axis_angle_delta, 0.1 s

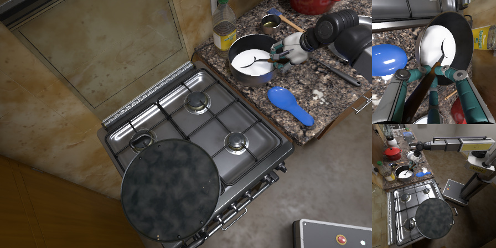R 698 478 130, 32 43 -85, 94 -1 35, 12, tips 0 -15 146, 9 5 146, -15 7 146. Camera 102 592 809, 42 22 -88, 15 -97 -17

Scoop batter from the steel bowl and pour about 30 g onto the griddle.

position: -0.6 -0.8 1.6; rotation: 0.79 -0.61 0.00 6.5; gripper: 0.0; thumb: -0.1 1.2 -0.6; index: -0.5 -0.4 -0.2; middle: 1.4 -1.1 -0.9
